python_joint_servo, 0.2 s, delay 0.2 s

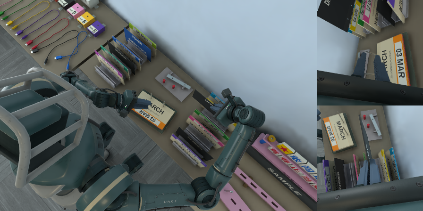R joints 73 45 -44 75 94 -100 113, 554 -260 1005, 11 51 -85, 99 5 15, 2. L joints 29 23 -58 137 8 -75 146, 381 -36 908, 66 -57 -48, -57 2 -82, 20. Torso joints 326. Base. Camera 176 -271 1807, 25 21 -95, 72 -70 4
right.servo_j([1.272, 0.784, -0.764, 1.313, 1.641, -1.739, 1.979])
right.gripper.move(0.002)
left.servo_j([0.502, 0.401, -1.020, 2.399, 0.132, -1.313, 2.554])
left.gripper.move(0.020)
torso.move(0.326)
base.move(0.000, 0.000, 0.000)

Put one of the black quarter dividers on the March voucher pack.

right.servo_j([1.045, 0.917, -0.698, 1.901, 1.530, -1.384, 2.189])
right.gripper.move(0.000)
left.servo_j([0.710, 0.458, -0.731, 2.247, 0.707, -1.451, 2.511])
